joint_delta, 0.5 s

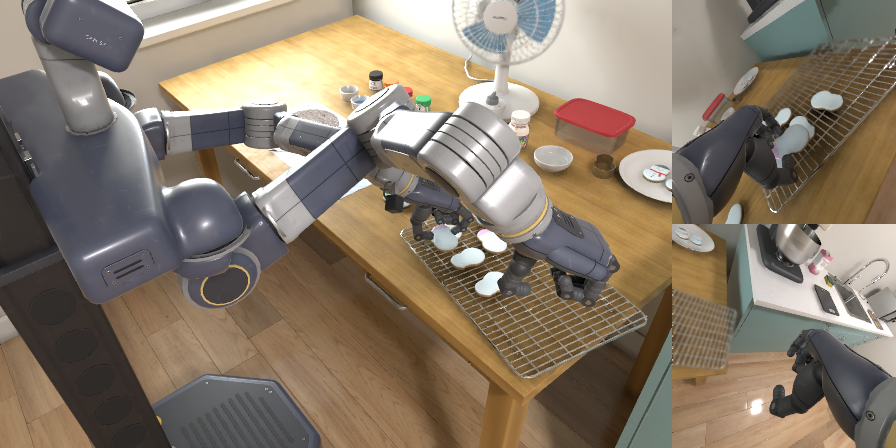R joints 10 112 61 90 -78 -104 -63, 349 -540 290, -1 0 -100, 82 -57 -1, 32, tips 15 15 108, 15 80 110, 6 43 74, -10 40 66, -21 39 59. L joints -12 78 -75 71 40 -71 53, 514 -212 60, 10 -7 -99, -85 51 -12, 19, tips 17 -23 107, 17 -69 108, 6 -45 65, -10 -41 58, -22 -41 52. Torso joints 396. Camera -77 -774 778, 41 65 -64, 81 -59 -7

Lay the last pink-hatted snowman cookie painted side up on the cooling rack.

R499500500501500500500501t500500500i500500500m500500500r500500499l500501499 L306536519241558636357485t500497499i501505499m500500500r501501501l500500500
